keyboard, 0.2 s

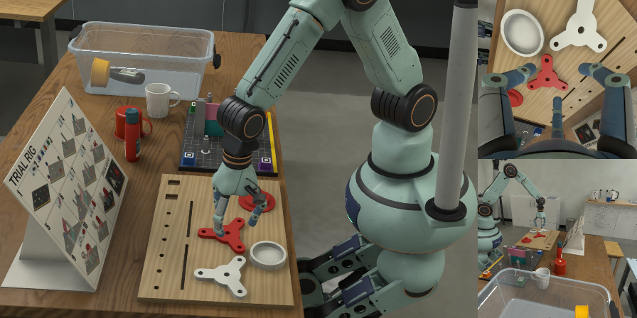R 44 756 980, 0 100 0, -100 0 -4, 76, tips 0 -46 147, 39 23 146, -40 23 146. Base. Camera 862, 4 52 85, 100 -8 0

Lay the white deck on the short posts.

> a1 f14 s43 e1
